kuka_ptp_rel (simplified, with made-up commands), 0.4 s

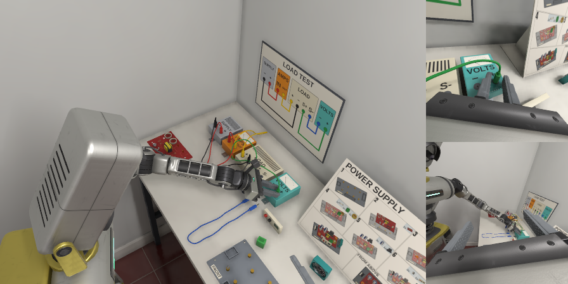R joints 51 36 -13 93 -49 87 -68, 423 -140 1271, -17 98 -7, 90 18 40, 110. L joints 31 44 -40 83 -153 26 29, 630 298 917, 88 -15 -46, -17 -99 0, 24. Torso joints 475. Base. Camera 253 -402 1961, 14 68 -72, 98 -20 0

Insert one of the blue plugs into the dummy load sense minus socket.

R: PTP_REL {A1 -0.04, A2 0.03, A3 0.03, A4 0.13, A5 0.02, A6 -0.05, A7 0.05}
L: PTP_REL {A1 -0.04, A2 1.53, A3 -0.89, A4 1.84, A5 -0.99, A6 0.36, A7 2.47}
